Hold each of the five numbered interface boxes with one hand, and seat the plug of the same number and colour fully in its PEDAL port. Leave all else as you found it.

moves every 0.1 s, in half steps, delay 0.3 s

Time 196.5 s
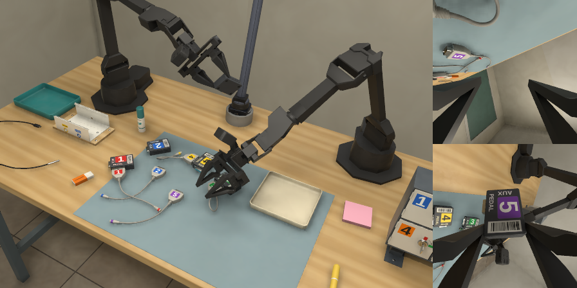C539 R513640495571560462560421489049 L497683435420536452537467413066

L487480496531470533500
L489482496531472533500
L489482496531472535500
L489482496531472535500
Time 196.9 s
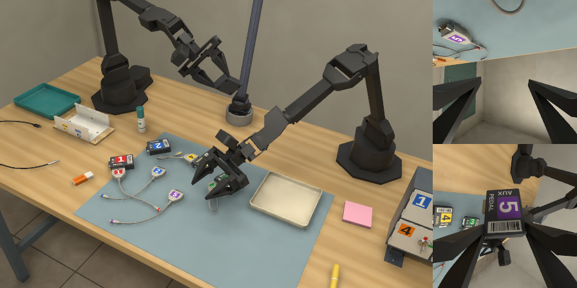C539 R513640495571560462560421489049 L496683434423533446554490417066

L489484496531470535500
L488484498529470533500
L488484498529470535500
L488484498529472535500
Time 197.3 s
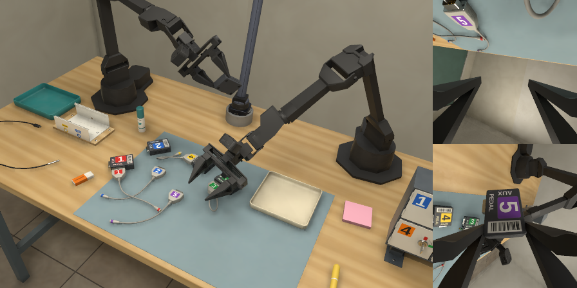C539 R513640495571560462560421489049 L496683433426531440566514426066

L490486499531472535500
L492488499529470535500
L494488500529470535500
L493488502529470535500
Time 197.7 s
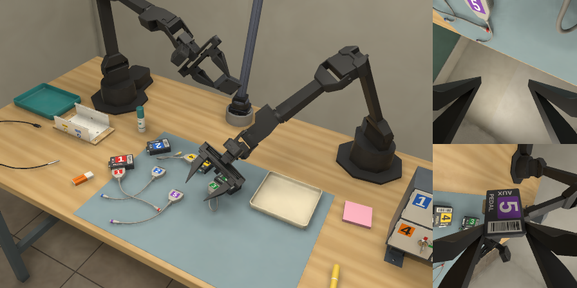C539 R512640495571559462560421489049 L495683433432530433573537442066

L493488502529470535500
L492488504529470535500
L492488504529470535500
L492490504529470535500
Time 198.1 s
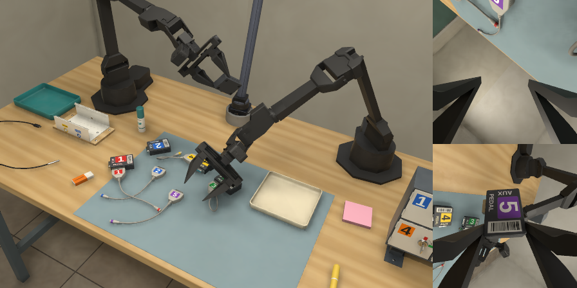C539 R512640495571559462560421489049 L495684433438531428573557462066

L492490504526470536500
L494490504526470536500
L494490506527468534500
L493490508527468534500
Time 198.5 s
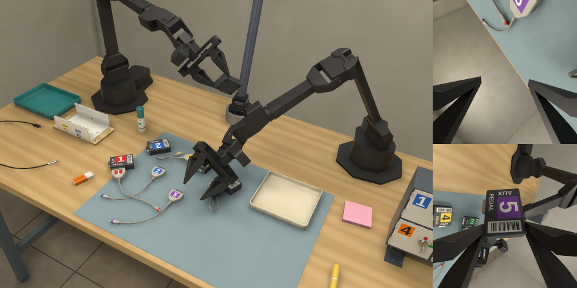C539 R512640495571559462560421489049 L494685433445533424566574484066

L493492508527468534500
L494494511527468534500
L494494511527470534500
L492494510527470534500
